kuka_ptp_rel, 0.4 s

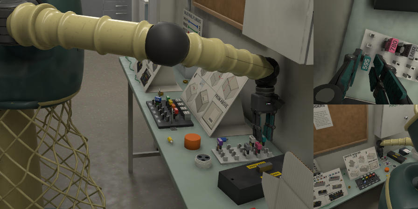R joints 91 18 70 75 88 77 125, 877 -31 910, 6 -17 -98, -92 -40 1, 27. Torso joints 745. Camera 741 -1325 1532, -17 91 -38, 98 20 2

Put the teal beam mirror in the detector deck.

PTP_REL {A1 -0.11, A2 -0.03, A3 -0.03, A4 -0.11, A5 0.06, A6 0.00, A7 0.40}
GRIP(0.3)
